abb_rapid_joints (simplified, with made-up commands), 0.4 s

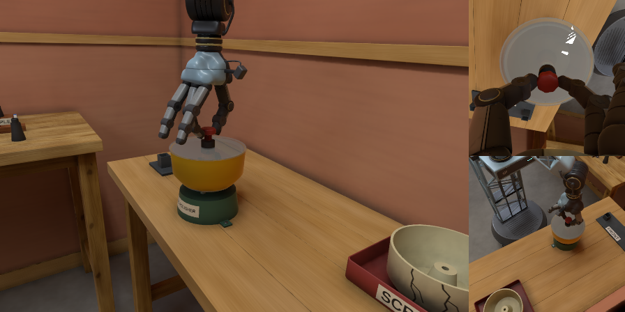R joints 37 40 51 104 -38 55 -153, 701 0 219, -1 -1 -100, -100 -8 1, 29, tips 0 -26 175, 30 108 169, 0 26 177, -30 108 169. Torso joints 511. Camera 225 -577 420, 66 67 -34, 72 -69 3
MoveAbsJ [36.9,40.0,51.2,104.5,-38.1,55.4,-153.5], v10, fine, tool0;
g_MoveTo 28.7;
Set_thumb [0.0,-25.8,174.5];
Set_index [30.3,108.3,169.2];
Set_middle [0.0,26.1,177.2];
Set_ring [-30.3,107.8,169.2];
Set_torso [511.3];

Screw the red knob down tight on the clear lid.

MoveAbsJ [29.9,35.7,40.2,104.3,-28.8,51.6,-117.5], v150, fine, tool0;
g_MoveTo 13.8;
Set_thumb [0.0,-8.8,168.6];
Set_index [30.3,98.4,175.4];
Set_middle [0.0,-2.8,166.2];
Set_ring [-30.3,96.4,176.1];
